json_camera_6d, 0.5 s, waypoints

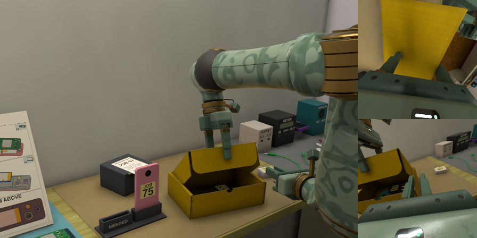R 269 147 1141, -39 -18 90, 92 -6 38, 16. L 115 102 1150, 11 99 -4, 40 -8 -91, 82. Base. Camera 577, 4 -95 -30
{"right": {"position": [0.269, 0.147, 1.141], "rotation": [0.020, -0.981, -0.192, 0.921, -0.057, 0.384], "gripper": 0.016}, "left": {"position": [0.115, 0.102, 1.150], "rotation": [0.912, -0.079, 0.403, 0.397, -0.083, -0.914], "gripper": 0.082}, "base": [0.000, 0.000, 0.000]}

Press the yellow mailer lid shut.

{"right": {"position": [0.303, 0.141, 1.153], "rotation": [0.017, -0.981, -0.194, 0.924, -0.059, 0.378], "gripper": 0.016}, "left": {"position": [0.121, 0.136, 1.144], "rotation": [0.910, -0.077, 0.407, 0.413, 0.239, -0.879], "gripper": 0.080}, "base": [0.000, 0.000, 0.001]}
